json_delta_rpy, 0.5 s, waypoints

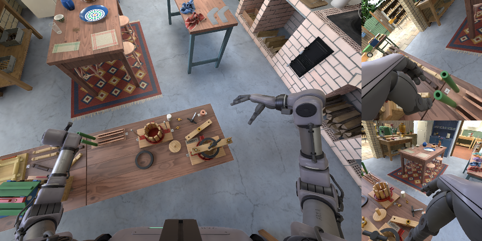R 461 -291 459, -25 42 -87, 86 52 0, 96, tips 15 -12 123, 26 105 124, 5 106 125, -16 106 122, -40 102 103. L 376 680 237, 0 -2 -100, -15 -99 2, 40, tips 15 -20 124, 23 -74 125, 5 -75 125, -11 -40 66, -27 -38 59. Base. Head 0 69. Camera 216 0 981, 36 0 -93, 0 -100 0

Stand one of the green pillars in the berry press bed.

{"right": {"position": {"x": -0.2, "y": 0.1, "z": -0.1}, "thumb": {"thumb_x": -0.1, "thumb_y": 0.1, "thumb_z": 0.0}}, "left": {"position": {"x": 8.1, "y": -3.1, "z": -42.9}, "rotation": {"roll": 0.7, "pitch": -0.1, "yaw": -5.7}, "grip": 0.43, "thumb": {"thumb_x": 0.0, "thumb_y": 1.0, "thumb_z": 0.0}, "index": {"index_x": 0.1, "index_y": -0.7, "index_z": 0.0}, "middle": {"middle_x": 0.0, "middle_y": -0.7, "middle_z": 0.0}, "ring": {"ring_x": 0.0, "ring_y": -0.5, "ring_z": 0.1}, "little": {"little_x": -0.3, "little_y": 0.1, "little_z": 0.1}}}
